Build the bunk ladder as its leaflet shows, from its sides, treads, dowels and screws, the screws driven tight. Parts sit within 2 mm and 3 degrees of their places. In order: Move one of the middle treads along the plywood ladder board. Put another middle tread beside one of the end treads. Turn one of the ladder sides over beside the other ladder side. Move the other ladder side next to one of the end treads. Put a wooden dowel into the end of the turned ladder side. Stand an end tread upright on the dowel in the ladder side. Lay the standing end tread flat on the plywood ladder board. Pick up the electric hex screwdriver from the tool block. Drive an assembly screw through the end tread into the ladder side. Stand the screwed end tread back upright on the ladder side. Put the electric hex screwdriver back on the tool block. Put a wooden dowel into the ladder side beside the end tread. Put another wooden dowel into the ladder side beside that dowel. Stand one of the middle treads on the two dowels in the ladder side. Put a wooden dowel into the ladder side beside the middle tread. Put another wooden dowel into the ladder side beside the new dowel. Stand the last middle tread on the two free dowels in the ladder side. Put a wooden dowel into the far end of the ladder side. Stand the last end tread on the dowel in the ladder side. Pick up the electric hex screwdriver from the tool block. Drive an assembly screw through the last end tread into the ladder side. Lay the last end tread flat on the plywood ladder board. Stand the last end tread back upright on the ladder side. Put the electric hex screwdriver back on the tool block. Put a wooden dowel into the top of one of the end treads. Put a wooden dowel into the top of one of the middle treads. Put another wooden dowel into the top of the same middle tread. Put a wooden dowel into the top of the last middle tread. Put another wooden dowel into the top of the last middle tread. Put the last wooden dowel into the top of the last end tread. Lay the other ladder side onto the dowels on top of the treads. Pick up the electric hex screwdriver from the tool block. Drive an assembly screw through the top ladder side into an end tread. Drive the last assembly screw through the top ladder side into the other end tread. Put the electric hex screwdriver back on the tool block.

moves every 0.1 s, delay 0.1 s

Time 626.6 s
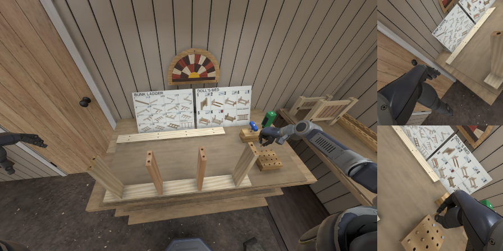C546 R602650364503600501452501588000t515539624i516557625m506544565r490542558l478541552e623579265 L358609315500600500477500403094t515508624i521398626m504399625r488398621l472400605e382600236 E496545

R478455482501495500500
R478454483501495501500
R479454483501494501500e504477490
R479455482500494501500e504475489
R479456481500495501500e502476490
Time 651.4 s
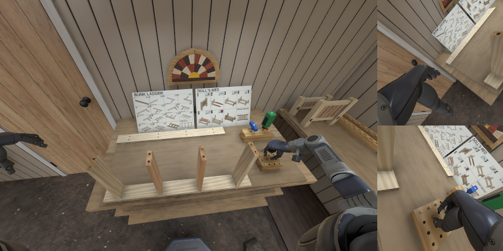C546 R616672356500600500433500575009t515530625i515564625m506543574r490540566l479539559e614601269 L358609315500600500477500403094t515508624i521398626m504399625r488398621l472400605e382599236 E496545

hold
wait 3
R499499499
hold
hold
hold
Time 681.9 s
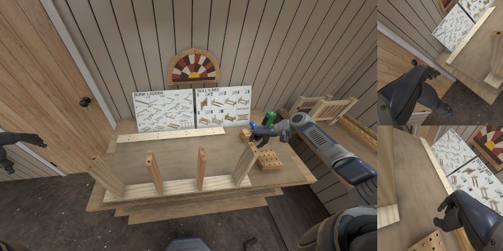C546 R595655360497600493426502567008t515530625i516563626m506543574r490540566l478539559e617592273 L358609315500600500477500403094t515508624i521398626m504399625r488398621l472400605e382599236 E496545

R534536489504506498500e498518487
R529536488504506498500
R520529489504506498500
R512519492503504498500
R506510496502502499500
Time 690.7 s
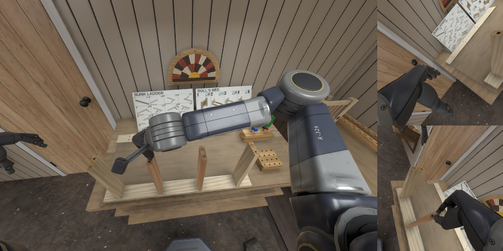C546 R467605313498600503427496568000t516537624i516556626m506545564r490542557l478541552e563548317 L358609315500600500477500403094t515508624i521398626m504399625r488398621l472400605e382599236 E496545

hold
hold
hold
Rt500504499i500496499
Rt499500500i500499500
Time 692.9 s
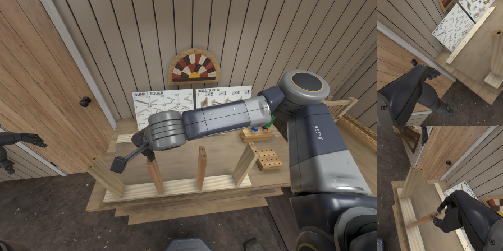C546 R467603314499600501427498569008t515530624i516563625m507543574r490540566l479539559e563547317 L358609315500600500477500403094t515508624i521398626m504399625r488398621l472400605e382599236 E496545

R496496503499500499500
R494499505
R494500505e493498500
R496502504
R499506501
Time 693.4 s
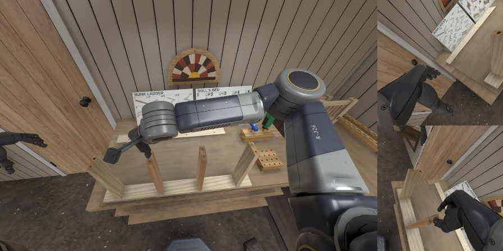C546 R463603316500600500427500569008t515530624i516563625m507543574r490540566l479539559e560546317 L358609315500600500477500403094t515508624i521398626m504399625r488398621l472400605e382599236 E496545

R500510498
R501512498
R502514498
R502517499
R502520500
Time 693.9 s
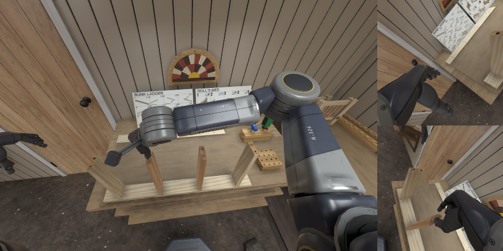C546 R462606316500600501427499568006t513532623i516563625m507543574r490540566l479539559e559549319 L358609316500600500477500403094t515508624i521398626m504399625r488398621l472400605e382599237 E496545

R502522500t502498502
R502521500
R502520501t504497502
Rt505496503
Rt506495503
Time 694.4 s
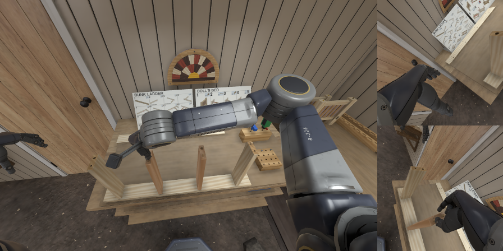C545 R462607317500600501427499568006t512533624i516563625m507543574r490540566l479539559e558550319 L358609316500600500477500403094t515508624i521398626m504399625r488398621l472400605e381599237 E496545

hold
Rt507494503
Rt508494502
R503516501
R503512500t508494502e501501500
R502504500t508493502
R502494499
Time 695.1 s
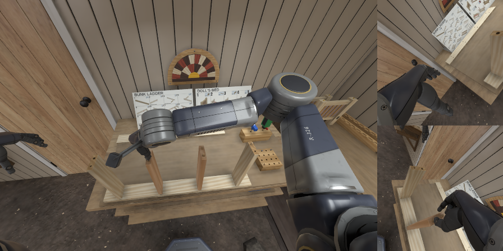C546 R463607316501600500427500568008t515531625i516563625m507543574r490540566l479539559e558549318 L358609316500600500477500403094t515508624i521398626m504399625r488398621l472400605e382599236 E496545

R507489503
R516489512501501500500t499500500
R526495521t495504499
R535503528499502500500e534503494
R540508531498502499500t496503499
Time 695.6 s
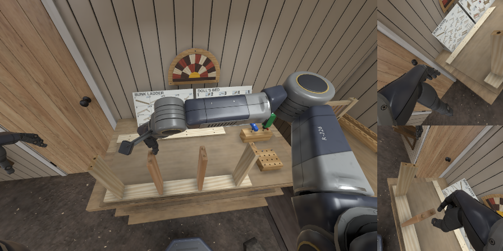C546 R473604325501600500428501570010t517529625i516563625m507543574r490540566l479539559e570548316 L358609315500600500477500403094t515508624i521398626m504399625r488398621l472400605e382599236 E496545

R541508531498502500500
R542508529498501500500
R544508526498501500500e538510485
R545508523498501501500e535510483
R547509522498501501500e535514481
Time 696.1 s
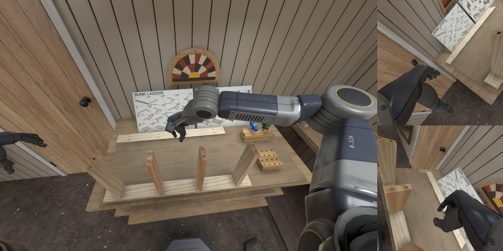C546 R495609340501600495430504571008t515530625i516563625m507543574r490540566l479539559e591554308 L358609315500600500477500403094t515508624i521398626m504399625r488398621l472400605e382599236 E496545

R548511521497501501500e532515480
R548511520e528515480
R547512517498500501500e526516479
R548513515498499501500e522515479
R549514513498499500500
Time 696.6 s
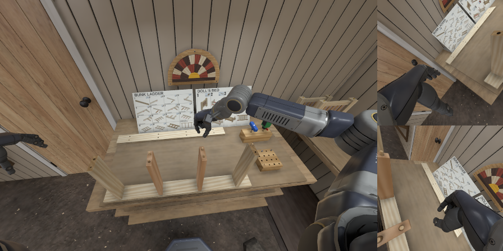C546 R523617352499600490430506571008t515530625i516563625m507543574r490540566l479539559e607563297 L358610315500600500477500403094t515508624i521398626m504399625r488398621l472400605e382600236 E496545

R549515512498499500500
R549516510
R549518509499499501500e514516480
R549519507499499501500e513515479
R549520505e510517481
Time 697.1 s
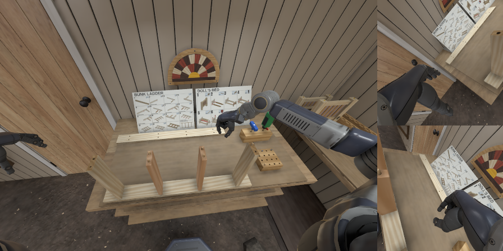C546 R547625357498599488429507570008t515530625i516563625m507543574r490540566l479539559e616572285 L358609315500600500477500403094t515508624i521398626m504399625r488398621l472400605e382599236 E496545

R548521503500499500500e508517482
R547523501500498500500e506517483
R546524499e505516483
R545525497e504516484
R544527495501499500500e503516485
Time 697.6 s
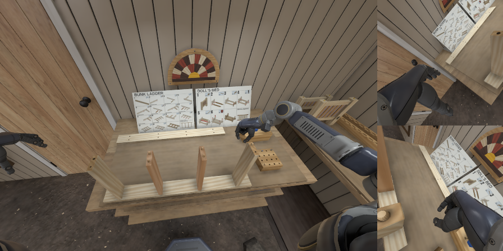C546 R572638358497599488428507569008t515530625i516563625m507543574r490540566l479539559e619582275 L358609315500600500477500403094t515508624i521398626m504399625r488398621l472400605e382599236 E496545

R543528494502499500500e501518485
R542530492502500499500e500517485
R540532490503501499500e500517485
R538533489504501499500e499518484
R537534488504502499500e497519485
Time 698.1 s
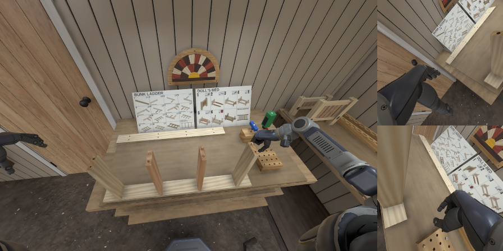C546 R596657353498600493428503570008t515530625i516563625m507543574r490540566l479539559e620591266 L358609315500600500477500403094t515508624i521398626m504399625r488398621l472400605e382599236 E496545

R534535487504503499500e496519485
R530536487504505498500
R524530489504504498500
R516520492503503499500
R508510495502502500500
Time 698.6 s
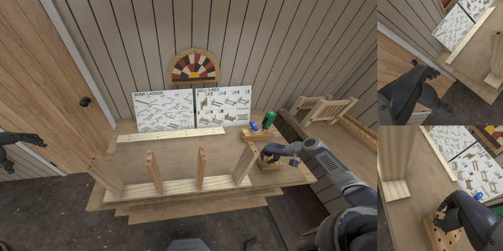C546 R609671348499600499433500574008t515530625i516563625m507543574r490540566l479539559e617601258 L358609315500600500477500403094t515508624i521398626m504399625r488398621l472400605e382599236 E496545

R503504498
hold
hold
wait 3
R499499499
hold
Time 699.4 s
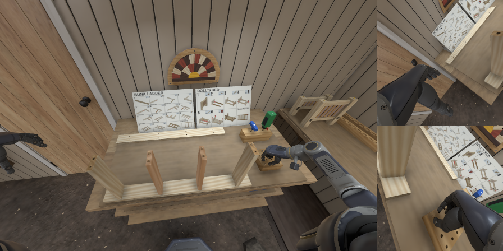C546 R609672348499600500433499575008t515530625i516563625m507543574r490540566l479539559e617602258 L358609315500600500477500403094t515508624i521398626m504399625r488398621l472400605e382599236 E496545

R499499499
hold
hold
R501505498
R502510497500500499500
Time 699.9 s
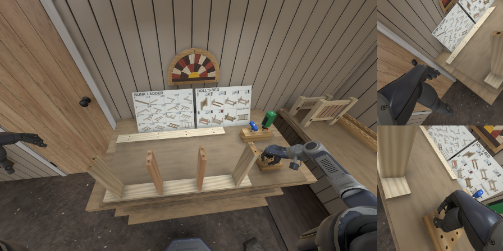C546 R609673348499600500433500575008t515530625i516563625m507543574r490540566l479539559e617602258 L358609315500600500477500403094t515508624i521398626m504399625r488398621l472400605e382599236 E496545

R501512498
R500511499
R500506499
hold
hold
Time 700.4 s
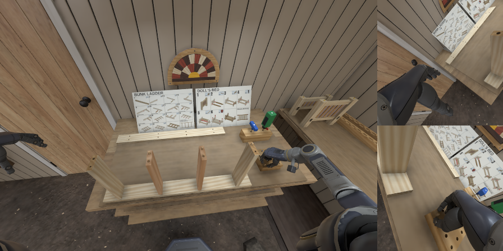C546 R610678348500600500433500575008t515530625i516563625m507543574r490540566l479539559e615604258 L358609315500600500477500403094t515508624i521398626m504399625r488398621l472400605e382599236 E496545

Rt500505500i500497500
Ri500496500
Rt500505500i500496500
Rt500505500i500496500
Rt500505500i501496500
Rt500505500i501496500
